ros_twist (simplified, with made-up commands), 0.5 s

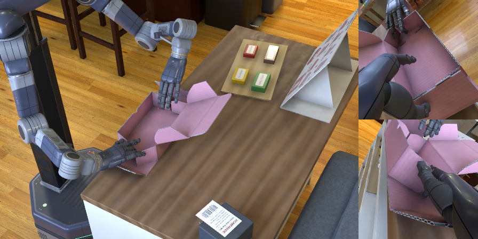R 480 -229 -3, 13 38 -92, 36 84 40, 1, tips 57 103 74, 25 144 97, 5 94 124, -29 130 111, -41 122 84. L 506 85 107, 1 12 -99, 1 99 12, 93, tips 14 -18 124, 26 -119 118, 4 -133 119, -17 -130 112, -39 -108 99. Base. Camera 1286 -1171 1320, -38 63 -68, 87 48 -4

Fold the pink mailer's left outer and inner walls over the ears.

right_twist: {linear: {x: -0.001, y: 0.001, z: 0.001}, angular: {x: 0.00, y: 0.00, z: 0.00}}
right_gripper: {position: 0.000}
right_thumb: {thumb_x: 0.000, thumb_y: 0.000, thumb_z: 0.000}
right_index: {index_x: -0.015, index_y: -0.008, index_z: 0.010}
right_middle: {middle_x: -0.001, middle_y: -0.004, middle_z: 0.002}
right_ring: {ring_x: 0.000, ring_y: 0.000, ring_z: 0.000}
right_little: {little_x: 0.000, little_y: 0.000, little_z: 0.000}
left_twist: {linear: {x: -0.058, y: 0.109, z: -0.057}, angular: {x: -1.00, y: -0.03, z: 0.19}}
left_gripper: {position: 0.096}
left_thumb: {thumb_x: -0.012, thumb_y: 0.013, thumb_z: -0.001}
left_index: {index_x: -0.001, index_y: -0.018, index_z: -0.013}
left_middle: {middle_x: 0.000, middle_y: -0.005, middle_z: -0.005}
left_ring: {ring_x: 0.001, ring_y: -0.001, ring_z: -0.002}
left_little: {little_x: 0.007, little_y: -0.003, little_z: -0.001}
cmd_vel: {linear: {x: 0.000, y: 0.000}, angular: {z: 0.000}}
